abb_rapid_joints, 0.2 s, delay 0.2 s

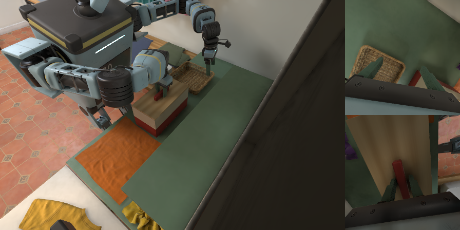R joints 113 -3 -103 103 -85 75 20, 315 88 181, 0 0 -100, -100 10 0, 34. L joints 120 67 -108 110 -94 77 -128, 468 371 224, 18 2 -98, 15 -99 1, 100. Torso joints 486. Base. Camera 701 -460 817, -32 55 -78, 86 51 1
T_ROB_R: MoveAbsJ [112.9,-2.5,-103.1,103.4,-85.4,75.2,19.9], vmax, fine, tool0;
T_ROB_R: g_MoveTo 33.8;
T_ROB_L: MoveAbsJ [120.1,67.2,-108.0,110.1,-93.9,77.4,-128.3], vmax, fine, tool0;
T_ROB_L: g_MoveTo 100.0;
Set_torso [485.6];
Set_base [0.0,0.0,0.0];

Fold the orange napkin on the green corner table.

T_ROB_R: MoveAbsJ [113.4,-2.3,-102.4,103.5,-84.7,75.7,19.8], vmax, fine, tool0;
T_ROB_R: g_MoveTo 43.6;
Set_base [0.0,-0.1,0.0];
